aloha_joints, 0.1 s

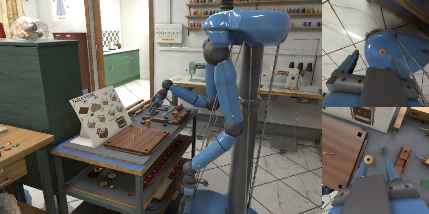R joints 5 -10 126 10 -88 -19, 461 -208 884, 48 14 -87, 28 -96 0, 54. L joints 1 -23 69 0 -46 -1, 175 216 513, 0 0 -100, 0 -100 0, 94. Torso joints 667. Base. Camera 154 1357 1436, 14 -94 -30, -99 -15 0
[0.010, -0.403, 1.207, 0.003, -0.800, -0.014, 1.00, 0.084, -0.171, 2.207, 0.179, -1.543, -0.324, 0.58, 0.667, 0.000, 0.000, 0.000]

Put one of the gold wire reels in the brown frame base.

[0.009, -0.403, 1.207, 0.003, -0.800, -0.013, 1.00, -0.002, -0.143, 2.180, 0.135, -1.529, -0.241, 0.58, 0.667, 0.000, 0.000, 0.000]
